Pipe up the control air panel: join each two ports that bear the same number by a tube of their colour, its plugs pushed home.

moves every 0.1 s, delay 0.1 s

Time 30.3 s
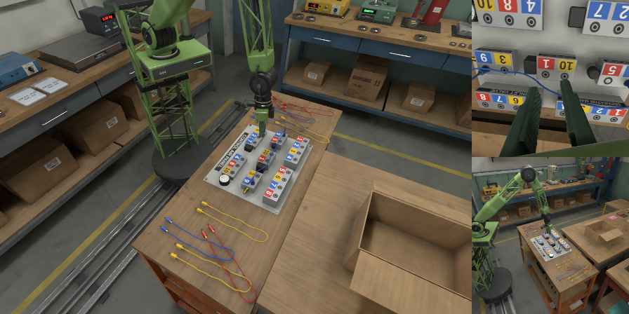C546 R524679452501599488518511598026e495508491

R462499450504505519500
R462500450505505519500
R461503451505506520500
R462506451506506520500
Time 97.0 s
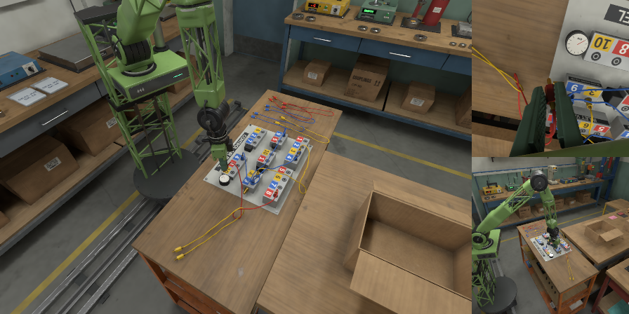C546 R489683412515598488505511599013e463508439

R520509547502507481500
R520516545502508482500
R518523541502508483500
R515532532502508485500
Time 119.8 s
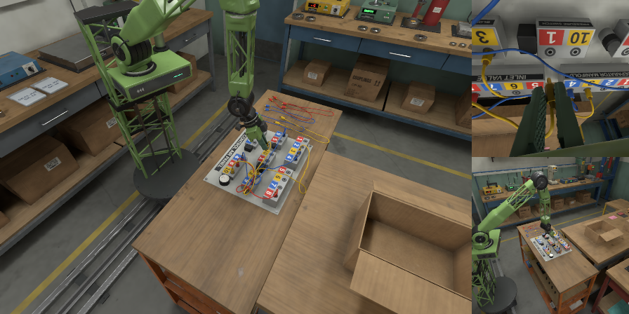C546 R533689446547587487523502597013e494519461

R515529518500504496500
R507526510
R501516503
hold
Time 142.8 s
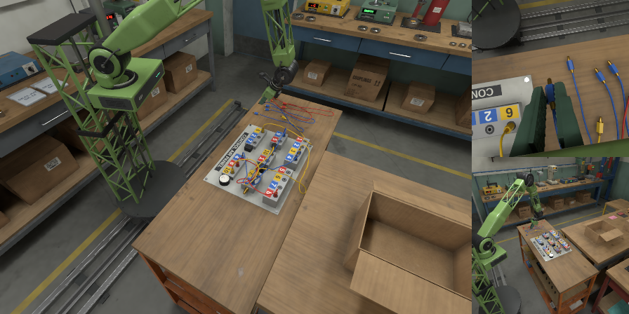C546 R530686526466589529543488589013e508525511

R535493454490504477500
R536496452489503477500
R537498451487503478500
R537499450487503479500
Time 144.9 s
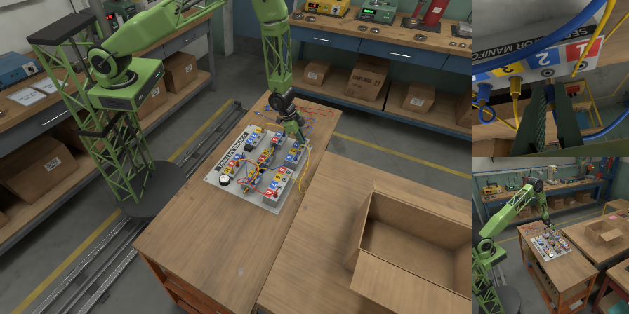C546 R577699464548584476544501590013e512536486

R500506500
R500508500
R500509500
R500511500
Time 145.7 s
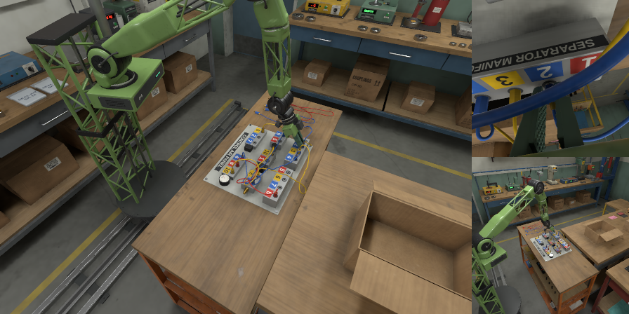C546 R577704464550583474544501590013e514541486

R500511500
R500505500
R500499500
R500498500
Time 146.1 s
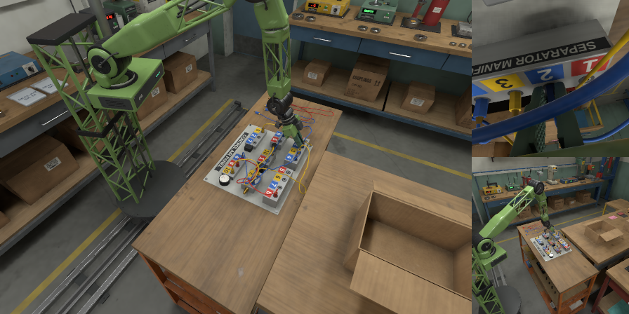C546 R577704464550583474544501590013e514541486

hold
hold
R500500500
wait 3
R500500500500500500513
hold
hold
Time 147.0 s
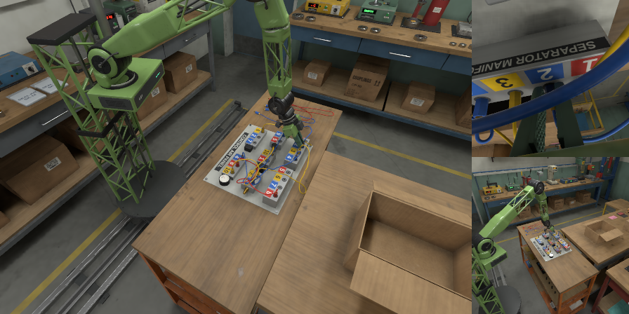C546 R577704464548584475544501590013e514540486

hold
hold
hold
R499499501
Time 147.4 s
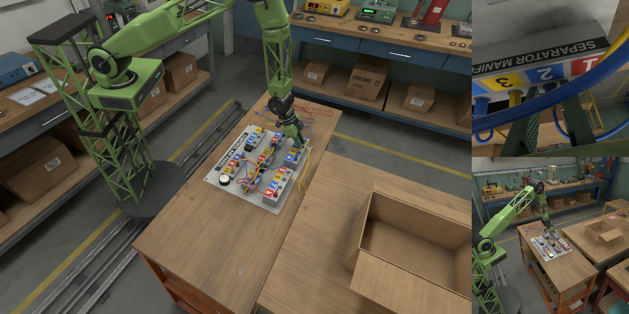C546 R577704464548584475544501590026e514540486

R495489503
R490477507502501501500
R487468513508503505500
R487465517515505510500
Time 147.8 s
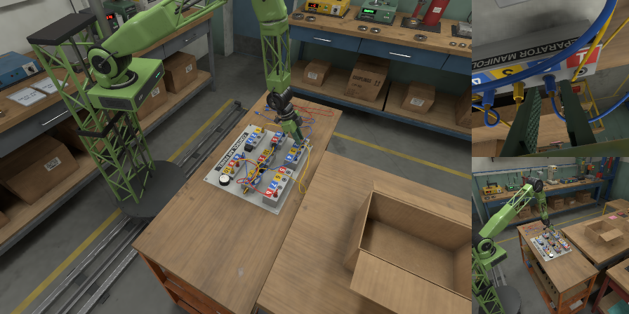C546 R574698466547585477545500589026e512535487

R491463523518505512500
R497463529519504513500
R502472538519503515500
R505482544519501516500
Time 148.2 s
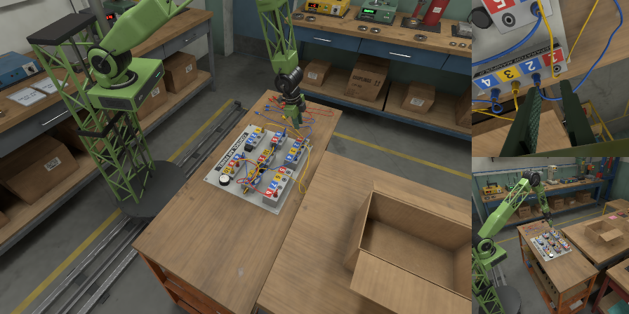C546 R570682477530595497553486584026e502519488

R506490548518500517500
R506494549517500517500
R506499548515499518500
R505504547515498519500
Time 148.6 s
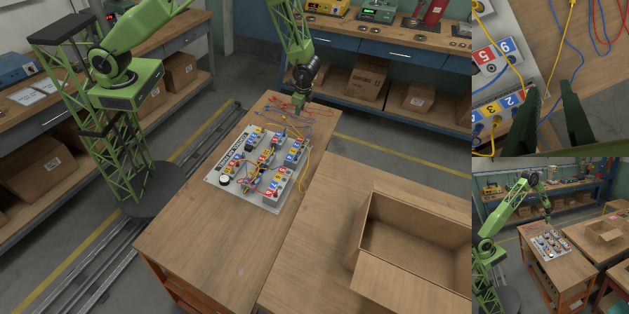C546 R572678497505598521557480579026e503520493

R504510543514498520500
R503516539513498521500
R502522534512498521500
R501526529511498521500
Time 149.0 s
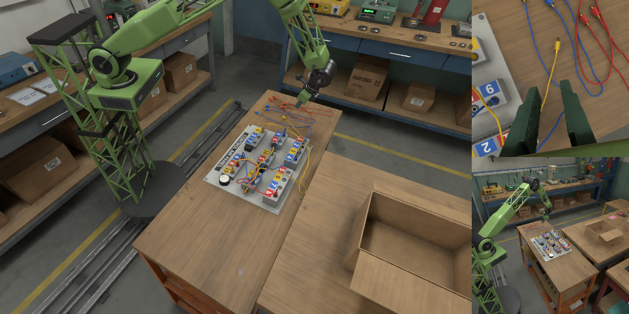C546 R573683515476589538561484578026e513535498

R499528524510498521500
R499530521510497521500
R498531517509497521500
R498531513508497521500
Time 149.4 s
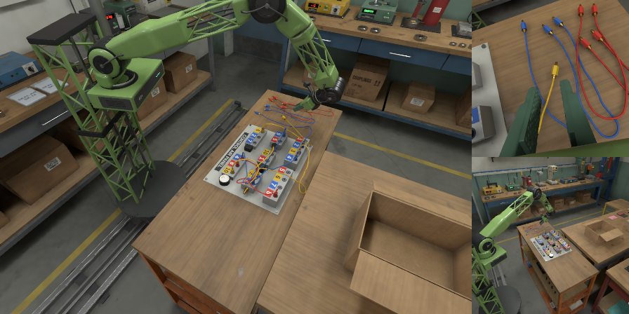C546 R573694525448571547562493578026e525561501

R498530510506498516500
R499531508504499510500
R499521506502499505500
R500510503
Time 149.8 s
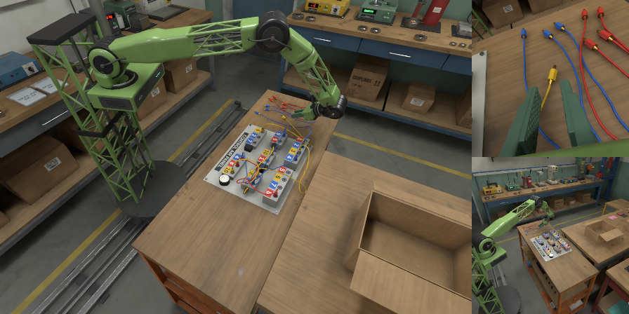C546 R572707529434556550560500580026e532588503

hold
hold
hold
hold
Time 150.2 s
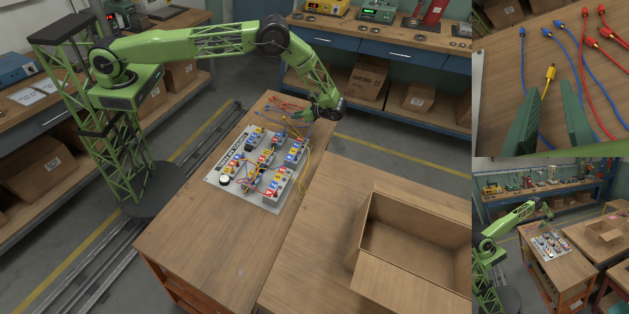C546 R572708530433555550560500580026e533592503

R493500506500508500500
R486502513499515500500
R483503514499517500500
R485507514499517499500
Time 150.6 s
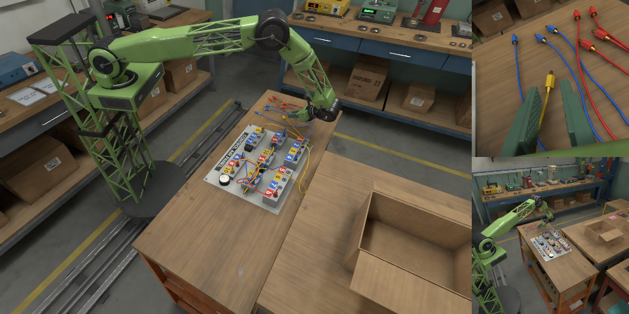C546 R568708533441555558570501571026e532586502

R488512511499517499500
R490513509499516499500
R494515506500510499500
R497514503
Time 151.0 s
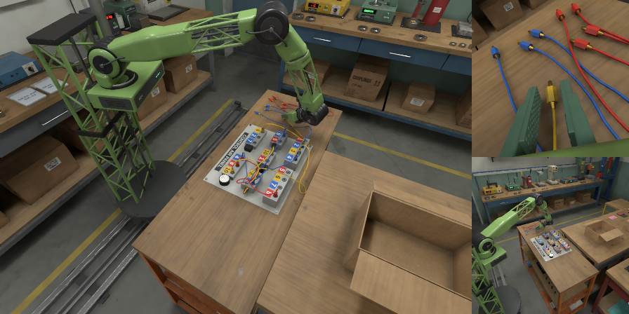C546 R563714538457557570585500552026e530579499

R499509501
hold
hold
R500500500500500500474
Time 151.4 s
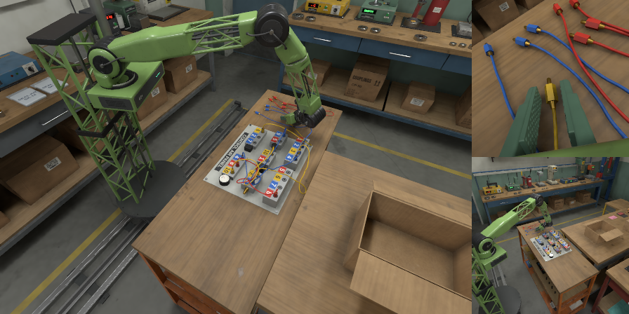C546 R563716538458557571586500551026e531581499

hold
hold
hold
hold
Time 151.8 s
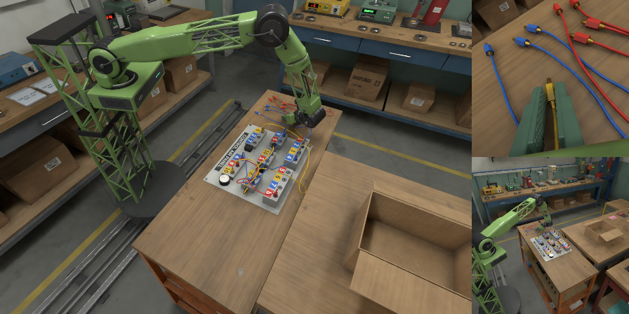C546 R563717538458557571586500551014e531581499

hold
hold
hold
R500484499499500500500
R499467497498500498500
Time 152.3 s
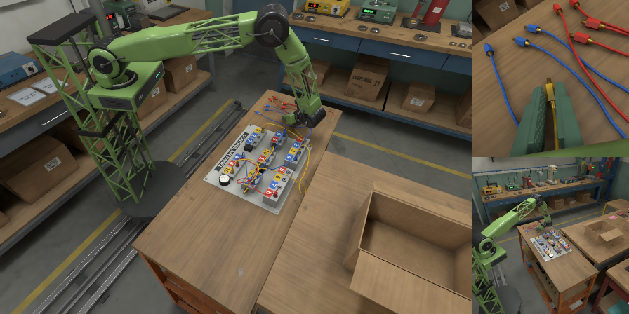C546 R563717538458557571586500551013e531581499

R499458492494499492500
R500459487490498487500
R500459480487498484500
R499459473486498483500
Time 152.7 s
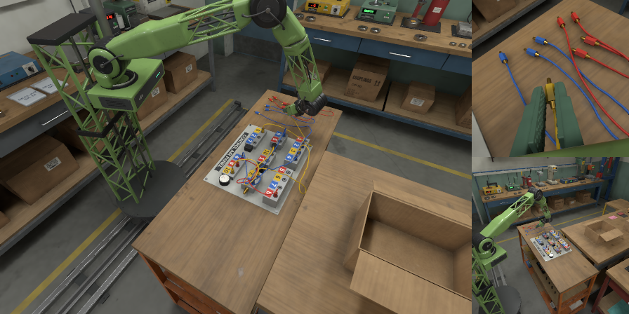C546 R563701535464567565585494552013e525560499

R497467461485499484500
R495477452485500485500
R494486446485500486500
R494491443485500486500
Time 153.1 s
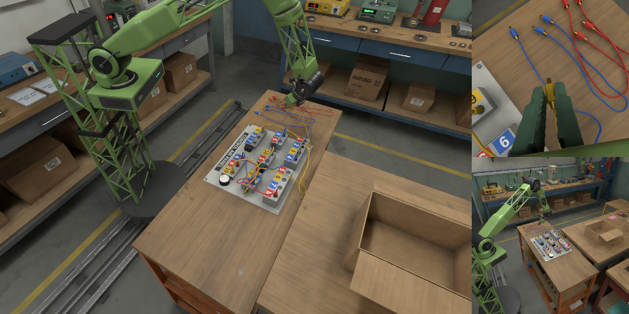C546 R562687519482585549582485556013e512534496

R493494442485500487500
R493496441484500488500
R493498441484499489500
R493499442484499489500
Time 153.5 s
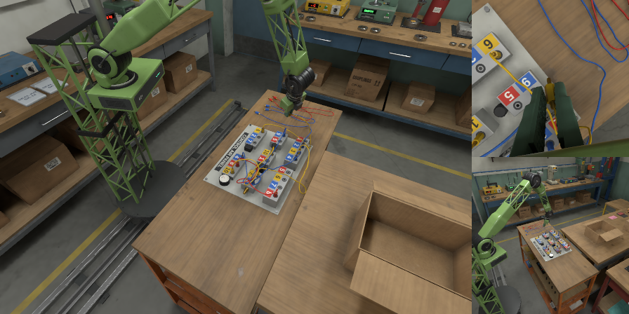C546 R559683494501596529578481559013e503522486

R492500441484499489500
R491501441484499490500
R492502441484498490500
R492502441484498490500
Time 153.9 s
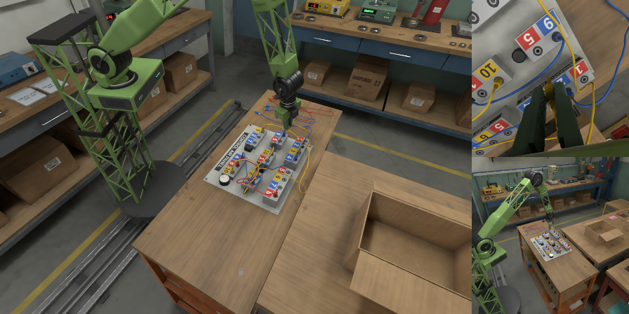C546 R556683468517598507574483565013e497517477

R492504441484498491500
R491506441484498492500
R491510442484498492500
R490512443484498493500
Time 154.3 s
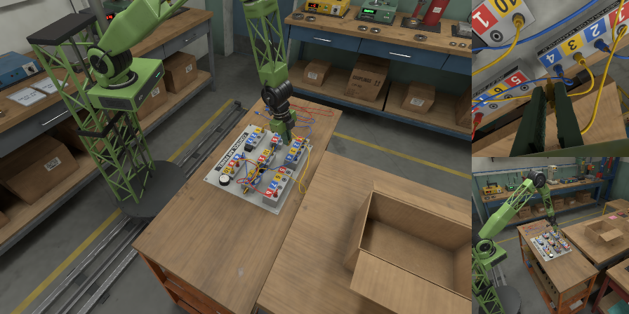C546 R554684443530594486569488571013e494517467

R491517446485498494500
R492524452487498495500
R495528465491498496500
R497529481
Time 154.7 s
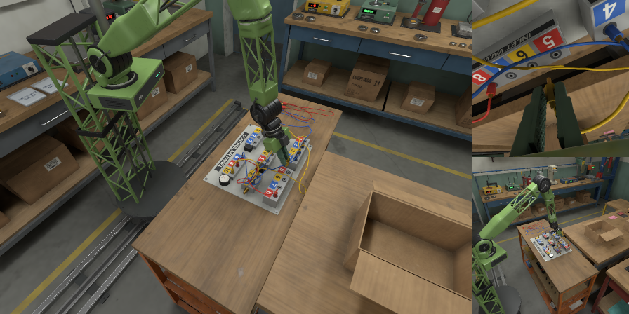C546 R550690420540586468566497575013e495525454

R498521492
hold
R499502500
hold
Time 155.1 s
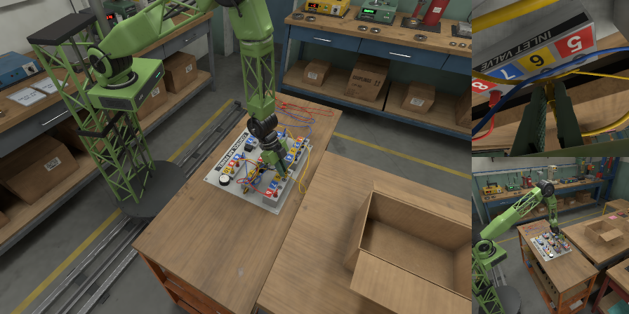C546 R549699414542584465565499576013e498533449

hold
R500500500
hold
hold
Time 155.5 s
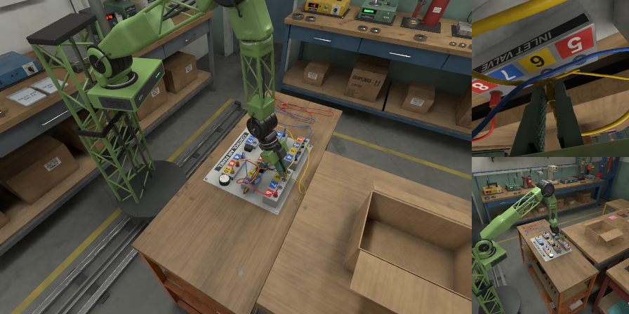C546 R549699415542584465565499576013e498533449

R500503500
R500506500499501500500
R501508500
R500509500
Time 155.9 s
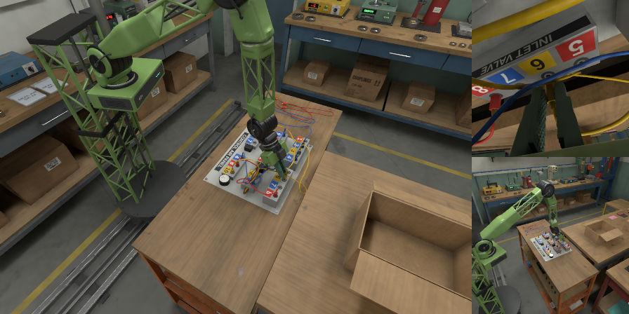C546 R549701415542584465566499575013e499535449

R500510500
R500512500
R500514500
R500516500
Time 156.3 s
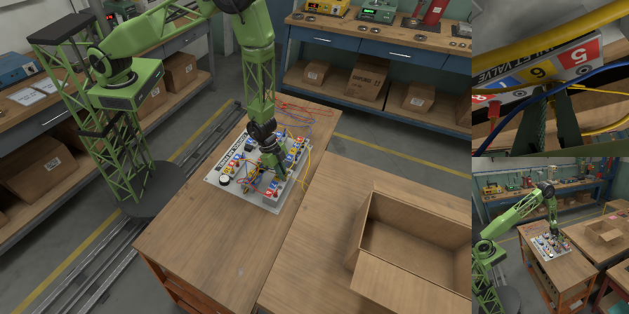C546 R549703415543583464566499575013e500538448

R500514500
R500512500
R500506500
R500500500
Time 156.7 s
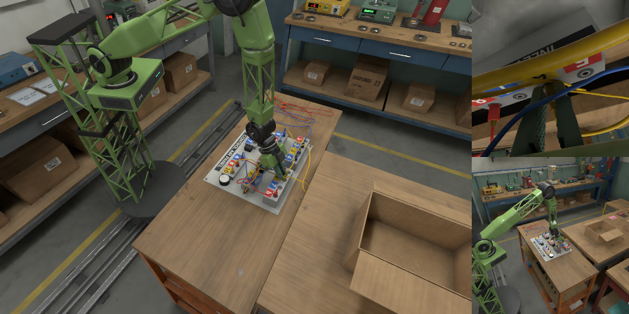C546 R549704415543582463566499575013e501539448

R500498500
hold
hold
R500500500
hold
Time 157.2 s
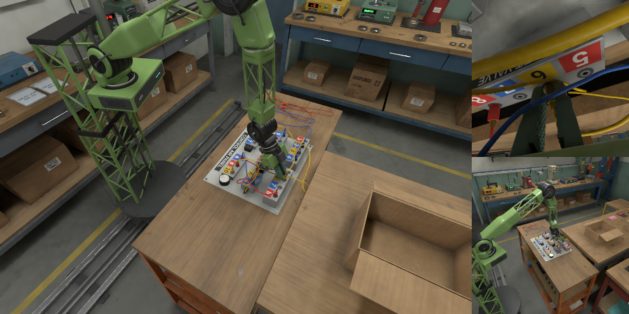C546 R549704415542584465566499575013e500538448

hold
hold
R500500500500500500513
hold
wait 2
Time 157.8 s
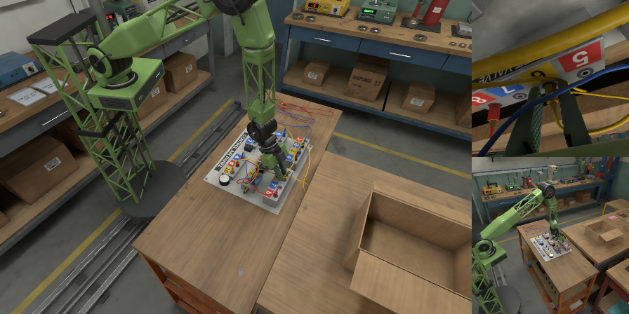C546 R549704415542584464566499575026e500538448

R498496502
R494485508501500500500
R490472515503500501500
R488463523507501504500
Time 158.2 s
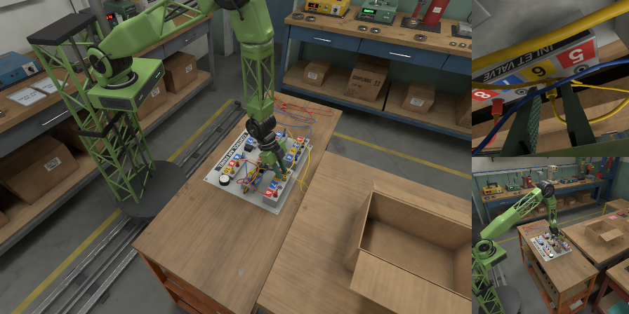C546 R547700417541584465566498575026e499535449

R489461532511502507500
R493463544514501508500
R498470547513500508500
R500483539510499507500
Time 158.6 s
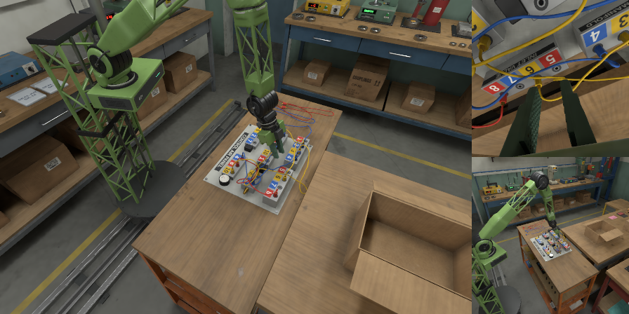C546 R543683432533592479567493573026e491517458

R500494530508499506500
R500497526508499505500
R500496527507499505500
R500496533508498506500
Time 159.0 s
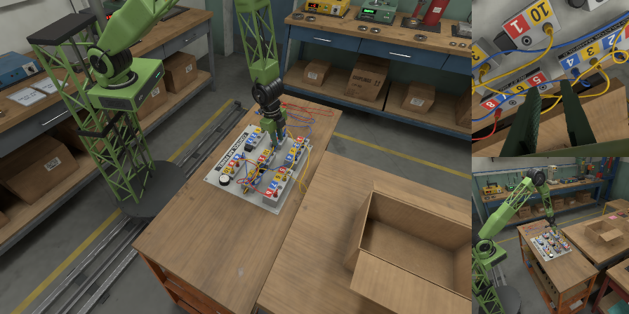C546 R543680446525596490567490573026e489511466

R499497547511498510500
R499497561514497513500
R498497567515497514500
R498499567515497515500
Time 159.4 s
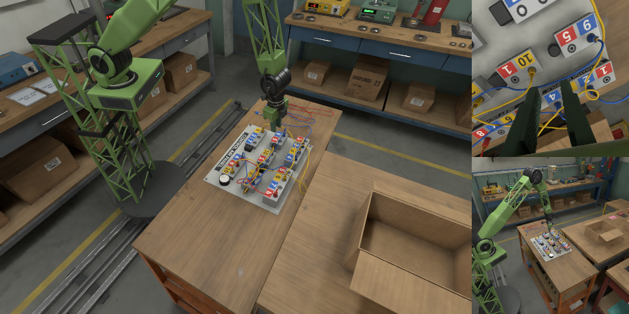C546 R542678468509599507566488574026e491510475

R498500567515496516500
R497503566515495516500
R497507565514496517500
R497512564514496518500
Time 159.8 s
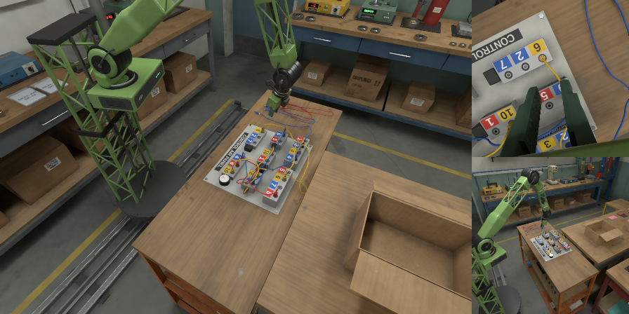C546 R540679496485595527565489575026e498514487

R496518562514495519500
R496524558514496520500
R496529554513496521500
R497534548512496521500
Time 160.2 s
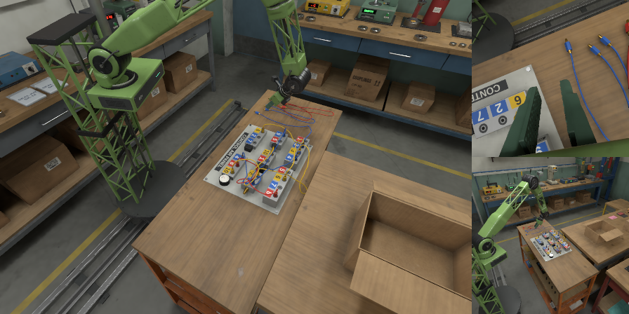C546 R537687522457580541562494578026e511530499

R497537540511497520500
R497537531510498518500
R498534523507499512500
R499527516504500506500
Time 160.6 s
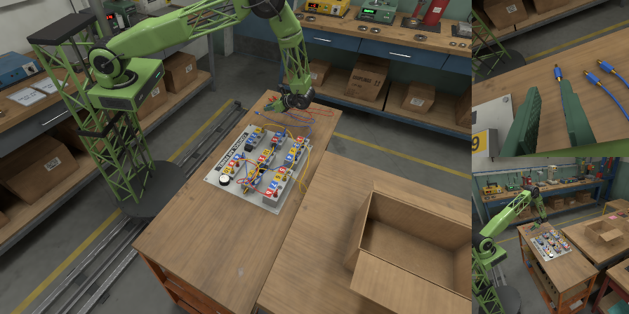C546 R536703538435558549560500580026e525559508

R499514508
hold
R499500499500500500500
hold
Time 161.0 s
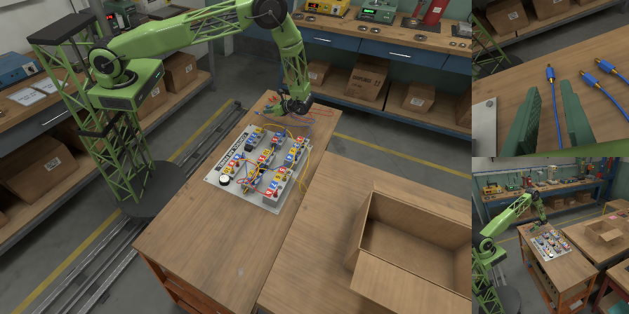C546 R536708541433555550560500580026e528569510

R498501502
R491501507
R484503512
R481506515
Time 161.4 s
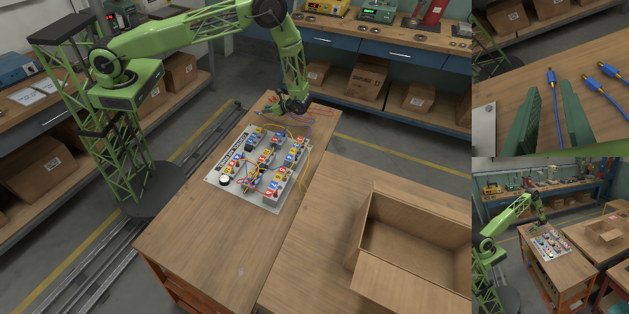C546 R533708543433555550560500580026e528569511

R481509514500499500500
R486513511
R491515507
R495514503
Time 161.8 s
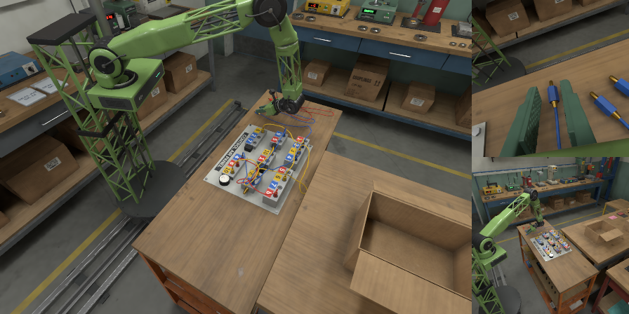C546 R526713548432555549559500581026e528569516

R498511501
hold
hold
R500500500500500500474
